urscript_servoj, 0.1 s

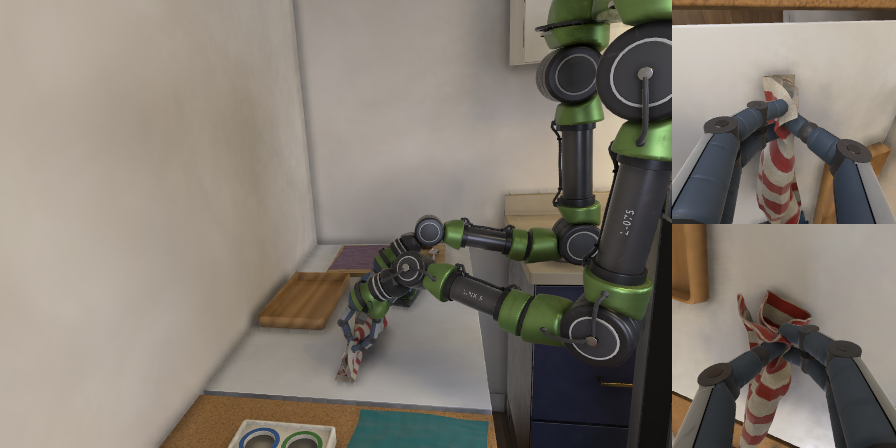R joints 0 -11 113 9 -45 161, 523 -215 92, 30 -5 -95, -93 -23 -29, 0, tips 0 -8 145, 12 4 147, -12 5 146. L joints -31 0 99 -28 -44 -148, 555 0 92, 35 -6 -93, 92 -14 36, 0, tips 0 8 145, 12 -5 146, -12 -5 146. Torso joints 687. Base. Camera 355 928 644, 22 -94 -27, -97 -21 -9
servoj([-0.0015, -0.1944, 1.9652, 0.1610, -0.7862, 2.8147]) # right
rq_move(255) # right
set_thumb([0.000, -0.008, 0.145]) # right
set_index([0.012, 0.004, 0.147]) # right
set_middle([-0.012, 0.005, 0.146]) # right
servoj([-0.5398, 0.0062, 1.7356, -0.4892, -0.7709, -2.5832]) # left
rq_move(255) # left
set_thumb([0.000, 0.008, 0.145]) # left
set_index([0.012, -0.005, 0.146]) # left
set_middle([-0.012, -0.005, 0.146]) # left
set_torso([0.687])
set_base([0.000, 0.000, 0.0000])

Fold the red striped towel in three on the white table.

servoj([-0.0138, -0.2543, 1.9586, 0.1566, -0.6949, 2.8100]) # right
set_thumb([0.000, 0.022, 0.126]) # right
set_index([0.012, -0.021, 0.132]) # right
set_middle([-0.012, -0.019, 0.133]) # right
servoj([-0.5605, -0.0486, 1.7362, -0.5626, -0.7135, -2.4997]) # left
set_thumb([0.000, -0.020, 0.127]) # left
set_index([0.012, 0.019, 0.132]) # left
set_middle([-0.012, 0.018, 0.134]) # left
set_base([0.000, 0.000, 0.0001])
